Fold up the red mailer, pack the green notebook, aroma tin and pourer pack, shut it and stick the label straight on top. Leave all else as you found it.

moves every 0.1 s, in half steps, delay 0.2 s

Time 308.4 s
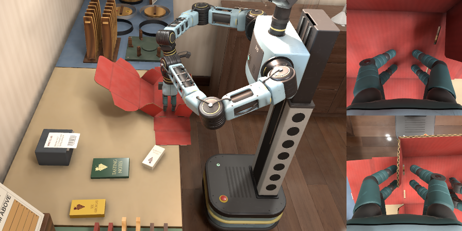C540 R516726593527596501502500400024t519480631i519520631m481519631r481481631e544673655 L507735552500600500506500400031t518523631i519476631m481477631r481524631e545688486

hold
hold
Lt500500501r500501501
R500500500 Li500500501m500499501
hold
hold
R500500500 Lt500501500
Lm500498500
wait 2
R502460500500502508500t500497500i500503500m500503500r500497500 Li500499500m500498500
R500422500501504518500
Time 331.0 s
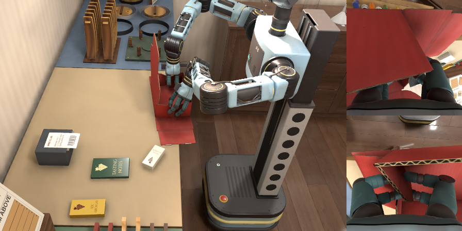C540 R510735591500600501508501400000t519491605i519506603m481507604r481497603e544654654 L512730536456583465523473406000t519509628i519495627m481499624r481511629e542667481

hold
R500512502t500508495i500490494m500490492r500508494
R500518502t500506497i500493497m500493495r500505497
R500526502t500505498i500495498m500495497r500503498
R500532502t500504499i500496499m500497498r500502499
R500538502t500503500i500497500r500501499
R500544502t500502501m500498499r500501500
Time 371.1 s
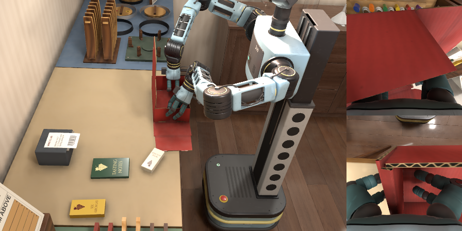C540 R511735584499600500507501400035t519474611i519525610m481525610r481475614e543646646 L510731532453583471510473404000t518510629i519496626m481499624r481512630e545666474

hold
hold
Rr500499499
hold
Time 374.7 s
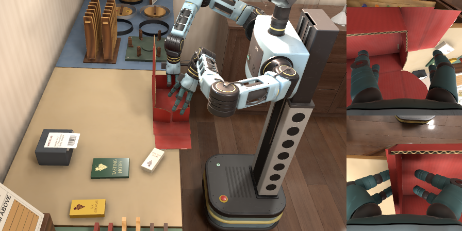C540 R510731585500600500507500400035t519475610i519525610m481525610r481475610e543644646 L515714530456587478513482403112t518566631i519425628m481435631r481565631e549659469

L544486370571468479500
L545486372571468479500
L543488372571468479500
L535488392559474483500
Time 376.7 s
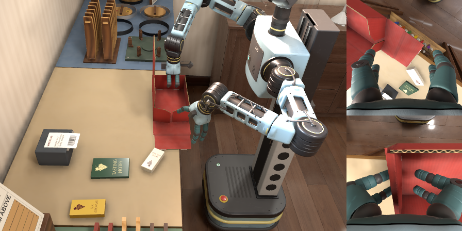C540 R511731584500600500507500400036t519474611i519526611m481526611r481474611e543644646 L527710494473591533544542420112t518566631i519434631m481435631r481566631e608665437

Rt500470510i500530511m500530511r500470511
Ri500517504m500517504r500483504
Ri500509500m500509500r500490500
hold
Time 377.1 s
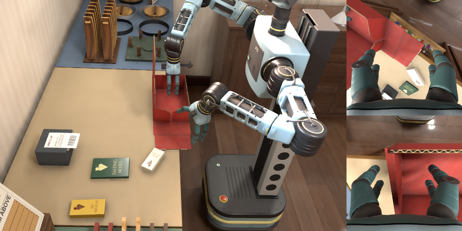C540 R511731584500600500507500400105t519439632i519560631m481560631r481440631e543644646 L527710494473591533544542420112t518566631i519434631m481435631r481566631e608665437

hold
R496502500504500500500 L519528475506506500500
R490506498510502500500i500501500m500501500 L538558446514510501500e572508505
R484508497514502501500e491506478 L551582420520514501500e595510510
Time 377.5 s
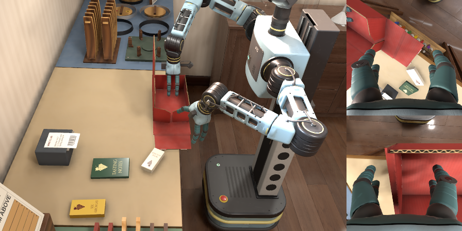C540 R510731584500600500507500400112t519434631i519566631m481566631r481434631e543644646 L528710494473590533543542420112t518566631i519434631m481435631r481566631e608665437

R484510495514502501500e486504461 L556590411522516503500e589510514
R488514497 L554594412522518503500
R492520498506500500500 L551598420522516505500
R498522500 L537604436522514505500
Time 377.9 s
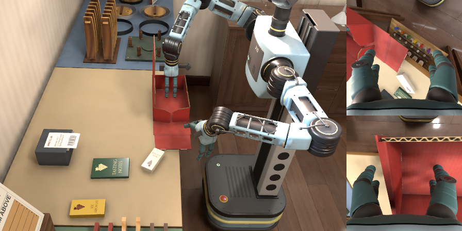C540 R508733584500600508506508400112t519434631i519566631m481566631r481434631e541645641 L536725480476585547536552423112t518566631i519434631m481435631r481566631e623666439

R500522502 L524612457522510507500
R502518502 L509616482522506509500
Ri500499500m500499500 L494614504520502509500
L481594525514500507500
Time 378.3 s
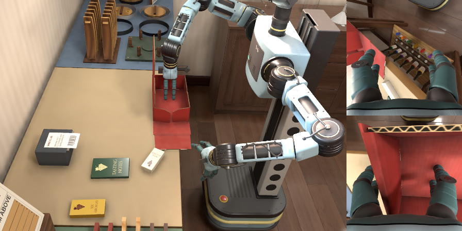C540 R507735584499600507506507400112t519434631i519567631m481567631r481434631e541646640 L541742473477577560528564429112t518566631i519434631m481435631r481566631e623667438

L474570541510500506500
L470542557
L469518563
Ri500498501 L474486549500508500500
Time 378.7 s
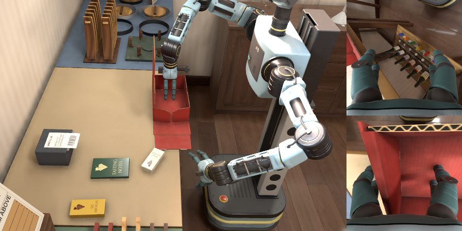C540 R507735584500600506506506400112t519434631i519567631m481567631r481434631e541647641 L538754477475571566526571434112t518566631i519434631m481435631r481566631e614669437

L481456529500514500500
Rm500498501 L486436509500520500500
L488426503500524500500t501499500i500502500m500501500r500499500
L487412513500530500500t500495501i500508502m500507502r500493502
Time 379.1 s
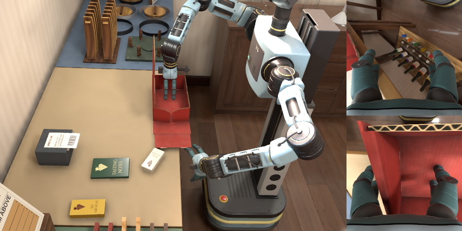C540 R507735584500600506506506400112t519434631i519567631m481567631r481434631e541647641 L534752484477571567523571433112t518566631i519434631m481435631r481566631e608669437

L485398529500532500500t500490503i500515504m500514504r500485504
Ri500498501 L482394547500532500500t500485504i500523505m500522505r500477505
Rm500498501 L481400559500530500500t500488502i500518503m500518503r500482503
L477412569498528500500t500490501i500516501m500516501r500484501
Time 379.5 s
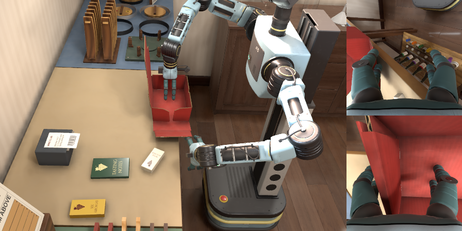C540 R507735583500600506506506400112t519434631i519566631m481566631r481434631e541647641 L532738486488571570512571430101t518559633i519443633m481443634r481557634e608669437

L471424575496526500500t500496500i500507500m500506500r500493500
L465436580496520500500t500494499i500509499m500508498r500491499
Rm500498502 L462446584494514500500t500497499i500504499m500502498r500496499
L462456588494504500500t500495499i500507498m500505498r500493498
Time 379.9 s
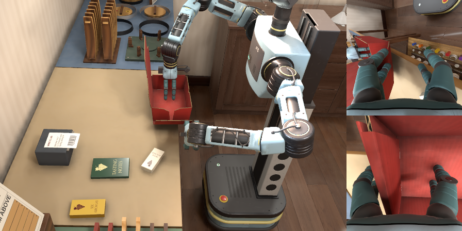C540 R507735583500600506506506400112t519434631i519566631m481566631r481434631e541647641 L528724497499572570501570428072t518548635i519460635m481461636r481540636e601667437

L464464588494494500500t500496499i500504498m500502498r500496498
Ri500498501 L470474587496488500500t500491498i500510497m500507497r500490497
L475482579496484500500t500507497i500484497m500481497r500516497e455484516
L484490557m500475497
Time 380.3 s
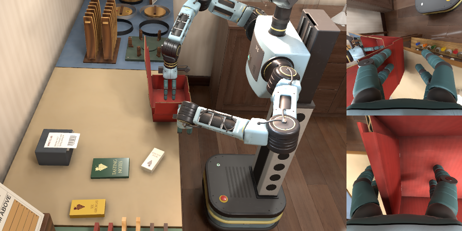C540 R507735583499600505506505400112t519434631i519566631m481566632r481434631e541647641 L522717510501574567500567426059t518542634i519466634m481469634r481534634e590665439

Rm500498500 L491496532m500471496
Lm500478495
Lm500485495
Lm500490497
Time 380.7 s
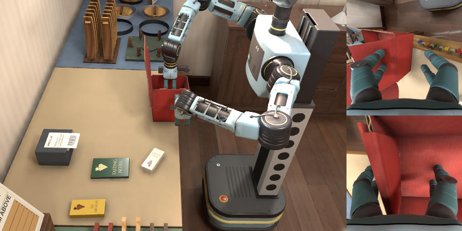C540 R507735583499600505506505400112t519434631i519566631m481566631r481434631e541646641 L519716519497575566504566425081t518549631i519452631m481450631r481548632e584663441

Lm500494499
Ri500497501 Lm500498500
Rm500498501 L498500510502500500500t500499500i500501500m500502501r500499500
L497502524504500500500m500504502
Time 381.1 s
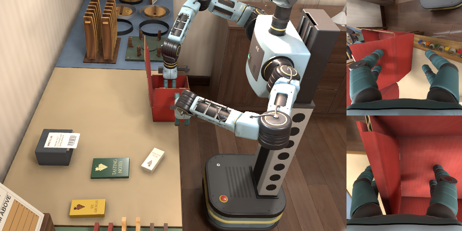C540 R507735583500600505506505400112t519434631i519566631m481566631r481434631e541647641 L519716519496575566504566425083t518550631i519450631m481441628r481550631e584663441

L494504538508500500500t500497500i500503500m500510502r500497500
L490508544510500502500t500496501i500504501m500510503r500496501
Ri500498502 L490512544510500502500t500488500i500517500m500521502r500484500
L490514544508500502500t500478498i500533496m500536498r500467496
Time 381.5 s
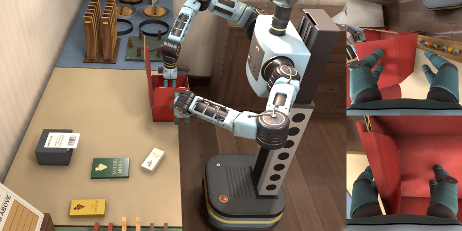C540 R507735583500600506506506400112t519434631i519566631m481566631r481434631e541647641 L518716522496573568504568427080t518548631i519452631m481446630r481548631e582663441

L492514542506500500500t500476497i500536494m500537495r500465494
L494514536t500473490i500542484m500543486r500459485
Ri500497501 L495514530t500481490i500530485m500532487
L497514528t500492493i500516490m500517493r500483491
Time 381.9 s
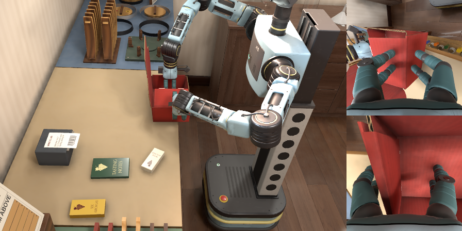C540 R507735584500600505506505400112t519434631i519567632m481566631r481434631e541647641 L517718530496570572504572431021t518522628i519484627m481483628r481516628e577665443

L497516532484500499500t500506500i500496500m500499502r500493496e465484522
Ri500499500 L500522536460502498500t500517497i500476491m500478492r500512486e440462539
L499528534434502495500t500510488i500475485m500479479r500514479
Ri500500499m500501499 L499532526418502496500t500514494i500473493m500474482r500521483
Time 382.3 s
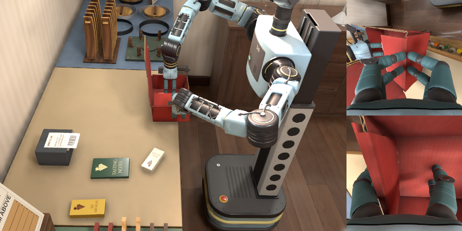C540 R507735583500600506506506400112t519434631i519564632m481564632r481434631e541647641 L516720532496574567505567426012t518519622i519491620m481488624r481515623e573662446

Ri500499500 L498532510412500496500t500505495i500489497m500477506r500521506
L498532498416500498500t500504500i500496503m500495502r500504503e412430606
Rm500498501 L498532494428498499500t500498498i500504498m500504497r500496498e428448597
L498530492446500500500t500496498i500507496m500515489r500486490e447468578
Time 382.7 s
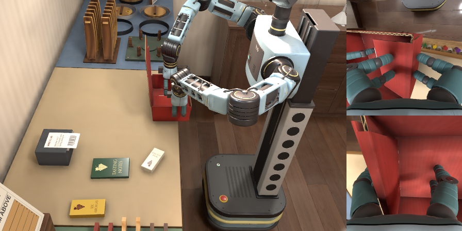C540 R507735584500600505506505400112t519434631i519567630m481567630r481434631e541647641 L516724535500594534505534406041t519530614i519473612m481470614r481530614e561655455

L498528492462500500500m500512492r500488492e464484556
Rm500498502 L500526490472500501500r500493496
Ri500497502 L498524492480500501500t500499500
L496522492t500499500i500503499r500496499
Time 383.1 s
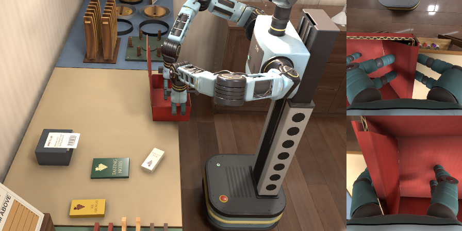C540 R507735584500600506506506400112t519434631i519567630m481567630r481434631e541647641 L516729534500600505505505400033t519526612i519477609m481478608r481523608e552648467

Rm500498501 L494520492t500499500m500502500r500496499
Ri500497501 L492520492t500498500i500502500m500502500
L490520490t500496497i500504498m500505499r500494498
L489520488502500500500i500504498m500506499r500494498
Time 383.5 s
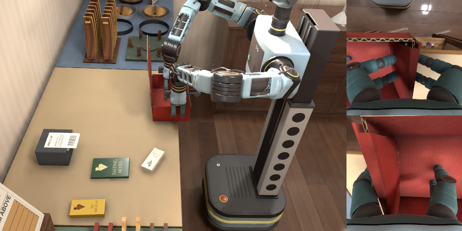C540 R507735584499600505506505400112t519434631i519567631m481566631r481434631e541647641 L516732533500600498505498400029t519525612i519480608m481481606r481520607e549648471

Ri500497501 L489518488504500500500t500496496i500505497m500506498r500493497
L489514488t500495496i500509497m500510498r500490497
Rm500497501 L491514486m500510498r500490497
Ri500495502 L491512486t500497497i500509497m500511497
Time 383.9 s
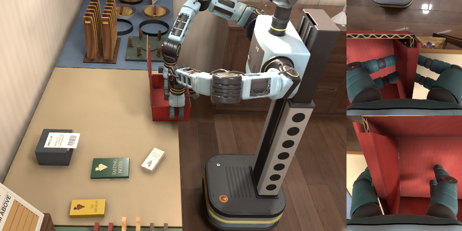C540 R507735584499600505506506400112t519434631i519567630m481567631r481434631e541647641 L514734532499600500505500400021t519520608i519483606m481483605r481516606e549650471

L493514486r500489495
Ri500493503m500495502 Lt500498498i500509496m500511496
Ri500492503m500494502 Lt500497498m500512495r500488494
Ri500491503m500493502 Lt500497497i500509495r500487493
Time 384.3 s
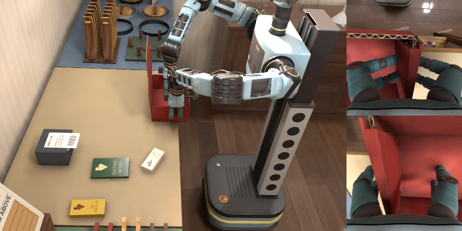C540 R507735584499600506505506400112t519434631i519569630m481569630r481434631e540647640 L513734531499600500505500400017t519518607i519484606m481484606r481516607e550650470

Ri500490504 Lt500496497i500510495m500513494
Rm500492503 Li500511494r500486493
Ri500489504m500492503 Lm500514493r500486492
Lt500496496i500512493r500485491
Ri500488504m500491503 Lm500515492
Rm500491504 L496514490t500495495i500513492r500484490
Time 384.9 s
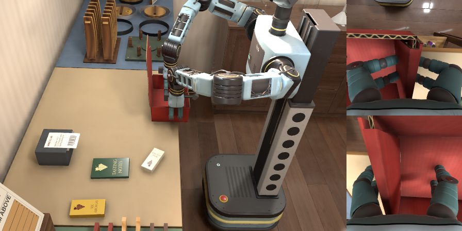C540 R507735584499600506506506400112t519434631i519569630m481568630r481434631e540647640 L513734531499600500505500400017t519518607i519484606m481484606r481516607e550650470

Ri500488504m500491504 L496510492m500516491
Ri500488504m500491504 L496506494500502496500i500513491r500484489
Ri500487505m500490504 L496502496500504496500t500494495i500514491m500517490r500483489
L496498500502506498500m500515491r500483489
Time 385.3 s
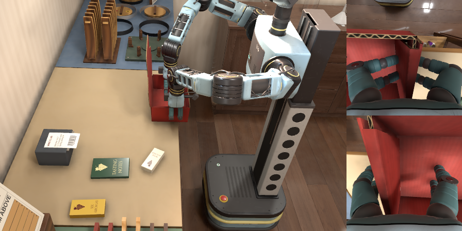C540 R507735583499600506506506400112t519434631i519568630m481567631r481434631e540647640 L513734531499600500505500400014t519517607i519487605m481486605r481515607e549650470

L496494504508504498500t500495495i500509495m500511494
L498492504514502499500t500492494i500510494m500513492r500482489
Rm500493502 L500492504518502499500i500511493m500514491r500482488
L500492502520502501500i500511491m500514489r500481486
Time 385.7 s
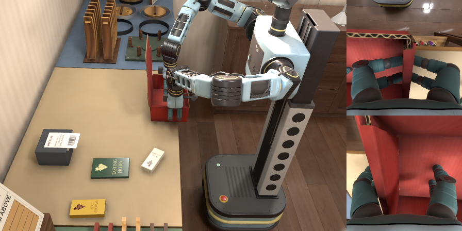C540 R507735583499600505506505400112t519434631i519565632m481565632r481434631e541647641 L513734531500600502503502400005t519514606i519492603m481492604r481512606e550650470

Ri500490503m500494502 L500494502520502501500i500512489m500515487r500481484
L500494500520502501500t500493494i500513488m500516485r500480483
L502494500514502499500i500513487
Ri500490503m500495502 Lm500517483
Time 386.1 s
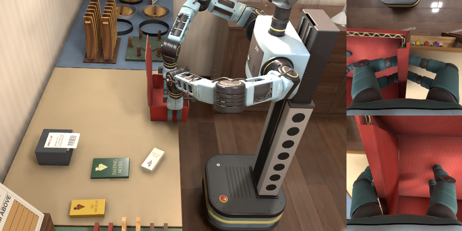C540 R507735583499600505506505400112t519434631i519565632m481565632r481434631e541647641 L512734531499599514503514401004t519513606i519493605m481492606r481511607e553653464

Lt500494495i500514486
Ri500490503
Li500514485
Rm500495502 Lm500517482
L502500500498502500500t500496497i500511488m500515486r500483487
Ri500490503 L502510500492502500500t500498499i500509491m500513488r500485490e491494514
Rm500495501 L502522498486502499500t500499500i500508492m500511489r500486491e483494525
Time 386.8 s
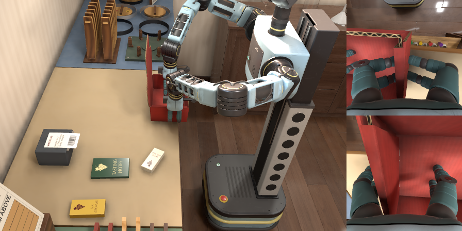C540 R507735583499600505506505400112t519434631i519566631m481566631r481434631e541647641 L512734531499599516503516401004t519512606i519492606m481492607r481511607e554653463

L502532496482504499500t500501500i500507493m500510490r500488492
L502540496482504497500t500501501m500510492r500489494
L502548496480504497500t500499498i500504498m500507496
Rm500495502 L502550494482504497500t500499498i500503500m500506498r500490497
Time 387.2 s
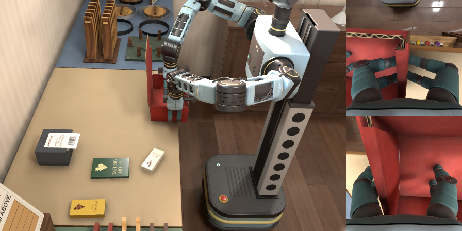C540 R507735583499600505505506400112t519434631i519566631m481566631r481434631e541647640 L512735531499599510503510401004t519513606i519492604m481492605r481511606e552652466

Lt500499499m500506500r500490499
Li500503501m500506500
hold
Lr500491498
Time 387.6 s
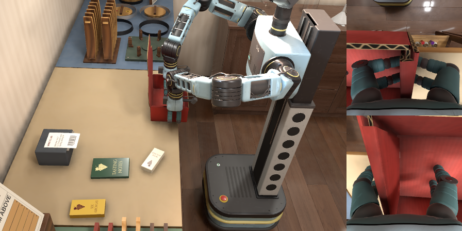C540 R507735583499600505505505400112t519434631i519567631m481566631r481434631e541647640 L512739530499600501502501400006t519514606i519492603m481492604r481511604e549652470

Ri500489504
Li500503500m500505499r500493499
Rm500495503 L504514496t500500499i500501500m500502500r500498500
L504508496t500501500i500499500m500499500r500501500
L504500498t500503500i500497500m500497500r500503500
Ri500488504 L504494498t500505500i500495500m500495500r500505500
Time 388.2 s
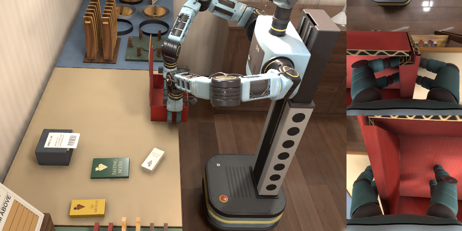C540 R507735583499600505506505400112t519434631i519567631m481566631r481434631e541647640 L512739530499600500501500400006t519514606i519491605m481491605r481512605e549652471

L502494502t500505501i500490502m500490502r500507502
L502496506t500504502i500489504m500488504r500507503
Rm500495501 L502502508i500492503m500492503
L500510506m500496502r500503502
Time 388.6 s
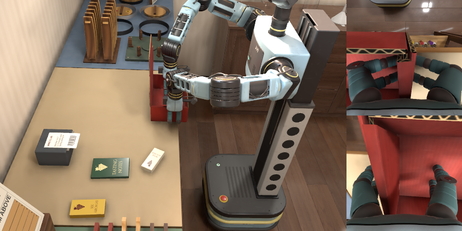C540 R507735583499600505506505400112t519434631i519566631m481566632r481434631e541647641 L513738530500600500501500400018t519519607i519485606m481485606r481517606e549652470

Ri500490503 L500514504t500501501i500499501
Rm500496501 L500516502i500500501m500500501r500501501
L500518500
L500522500
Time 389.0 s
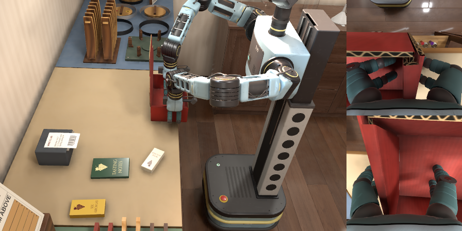C540 R507735583499600505506505400112t519434631i519565631m481565631r481434631e541647641 L513739531500600500501500400025t519521609i519479608m481479608r481521608e548652471

L502526500
L502528498
Rm500496502 L502528498
Ri500490503
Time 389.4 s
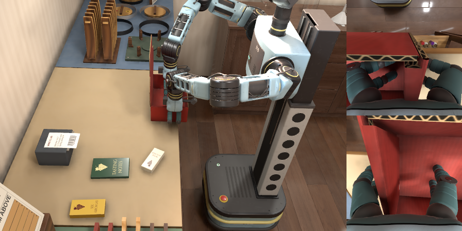C540 R507735583499600505505506400112t519434631i519566631m481566631r481434631e541647640 L513740531500600500501500400026t519521609i519479609m481479609r481521609e548653471

Rm500497502
hold
hold
R502502504 L500510494e500494502
R502490506i500490504m500496501 L500494492
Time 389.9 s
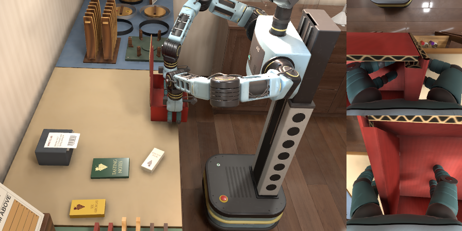C540 R507735583499600505505506400112t519434631i519566631m481566631r481434631e541647640 L513740531500600500501500400026t519521609i519479609m481479609r481521609e548653471

R504480506 L500478492
R504474506 L500464492
R506476504i500496501m500499500 L502466494
Ri500505498m500502499
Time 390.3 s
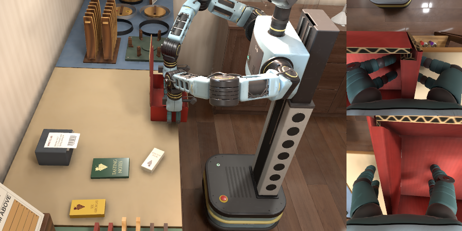C540 R507733584500600508506508400108t519434631i519558634m481563632r481434631e541646641 L512738530500600500501500400026t519521609i519479609m481479609r481521609e549651471

Ri500508497m500503499
Ri500508497 Lt500495500i500505500m500505500r500495500
hold
Ri500503499 Lt500495500m500505500
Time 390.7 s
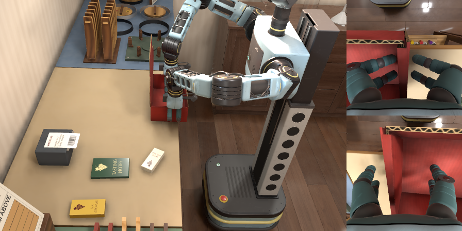C540 R508731584500600509506509401112t519434631i519562633m481565632r481434631e541645641 L512735530500600500501500400025t519521609i519479609m481479609r481521609e550650470

Lt500495500i500505500m500505500r500495500
Lt500495500i500505500m500505500r500495500
Lt500495500m500505500r500495500
Lt500495500i500505500m500505500r500495500
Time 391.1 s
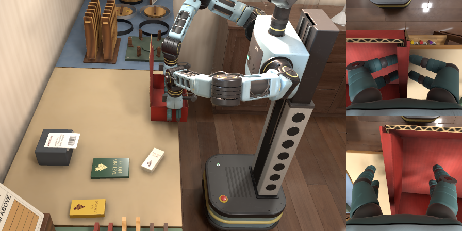C540 R508731584500600509506509401112t519434631i519566631m481566631r481434631e541644641 L512735530500600500501500400013t519514609i519485609m481485609r481515609e550650470

Li500505500m500505500r500495500
Lt500499500i500501500m500501500r500499500
Lt500498497i500503497m500504496r500497497
L502500500t500495495i500507494m500507493r500494494
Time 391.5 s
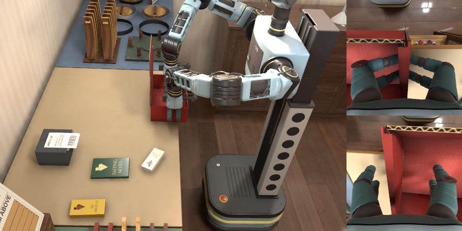C540 R508731584500600509506509401112t519434631i519566631m481566631r481434631e541644641 L512735530500600500501500400006t519511610i519488610m481488610r481511610e550650470

Lt500494495i500509493m500510492r500491493
Lm500509494r500492494
Lm500508495
Lr500493495
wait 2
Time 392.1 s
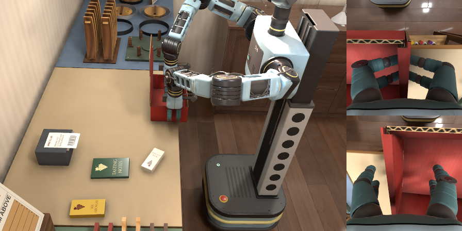C540 R508731584500600509506509401112t519434631i519566631m481566631r481434631e541645641 L512735530500600500501500400004t519510608i519489608m481490608r481510608e550650470

hold
hold
R504498502 L502498500
hold
hold
R502498500
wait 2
R490500500 L490498500
R476500501 L476498499
R462500502 L462498500
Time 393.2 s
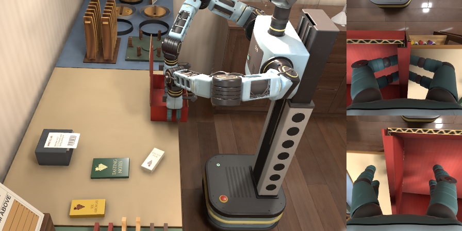C540 R508731584500600509506509401112t519434631i519566631m481566631r481434631e542644641 L512735529500600500501500400004t519510608i519489608m481490608r481510608e550650470

R450500500 L452500500
R442498501e489516474 L444500500
R438498501e489518470 L440498501
R436498501500498502500e489518466 L438498501
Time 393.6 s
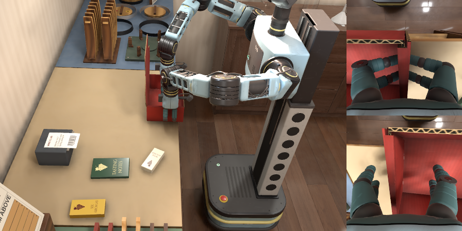C540 R502731584500600509506509401112t519434631i519566631m481566631r481434631e540646639 L507735529500600500501500400004t519510608i519489608m481490608r481510608e548651471

R436500499 L436498499
R438500499 L440498499
R442498499 L442498499500498502500
R448498500 L450498500
